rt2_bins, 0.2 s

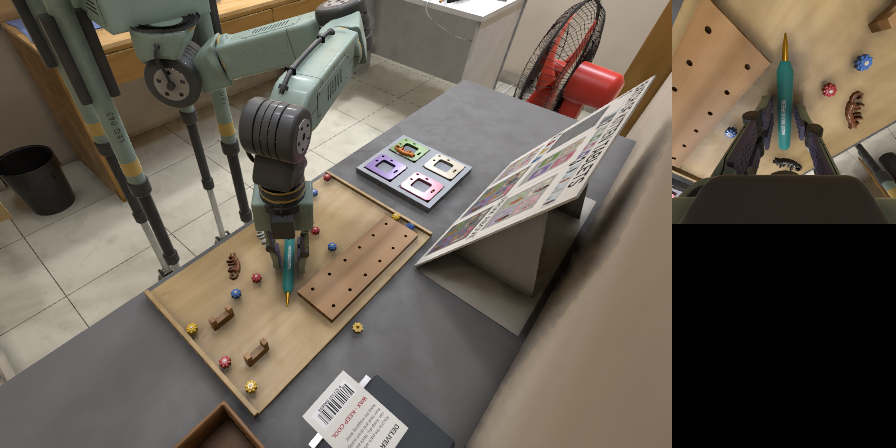R 676 -80 31, 0 0 -100, -65 -76 0, 28. Base. Camera 996 -302 520, -48 50 -72, 70 72 3

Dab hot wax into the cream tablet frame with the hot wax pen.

0 128 128 126 128 128 128 196 128 128 128
